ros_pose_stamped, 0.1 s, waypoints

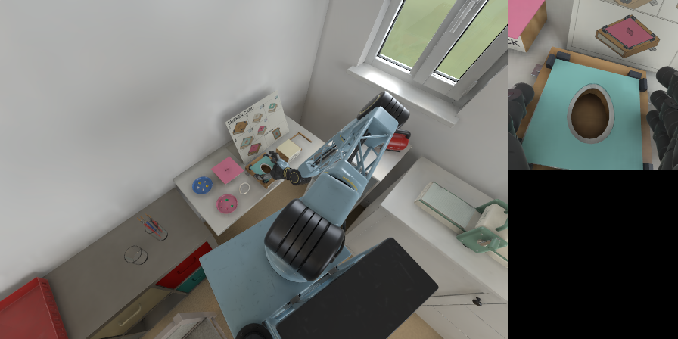R 580 -266 64, 81 18 -55, 32 -94 16, 141, tips 0 -83 176, 30 81 178, 0 81 178, -30 83 178. Camera 0 166 1136, 46 -28 -84, -52 -85 0
pose: {position: {x: 0.5797, y: -0.2662, z: 0.0638}, orientation: {x: -0.862, y: -0.179, z: -0.474, w: 0.007}}
gripper: {position: 0.1409}
thumb: {thumb_x: 0.0000, thumb_y: -0.0832, thumb_z: 0.1757}
index: {index_x: 0.0303, index_y: 0.0805, index_z: 0.1783}
middle: {middle_x: 0.0000, middle_y: 0.0810, middle_z: 0.1783}
ring: {ring_x: -0.0303, ring_y: 0.0830, ring_z: 0.1782}

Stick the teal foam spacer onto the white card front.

pose: {position: {x: 0.5802, y: -0.2667, z: 0.0756}, orientation: {x: -0.863, y: -0.173, z: -0.474, w: 0.003}}
gripper: {position: 0.1181}
thumb: {thumb_x: 0.0000, thumb_y: -0.0715, thumb_z: 0.1759}
index: {index_x: 0.0303, index_y: 0.0675, index_z: 0.1783}
middle: {middle_x: 0.0000, middle_y: 0.0680, middle_z: 0.1783}
ring: {ring_x: -0.0303, ring_y: 0.0704, ring_z: 0.1783}
